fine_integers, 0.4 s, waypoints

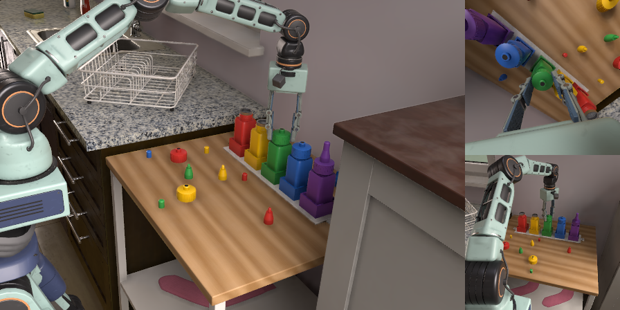R 674 -39 144, 0 0 -100, -81 59 0, 47. Base. Camera -85 -1015 700, 47 75 -46, 86 -51 5
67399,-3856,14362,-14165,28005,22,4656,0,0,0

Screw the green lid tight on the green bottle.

67361,-3966,14261,-13474,28400,-23,4084,-16,-4,-2
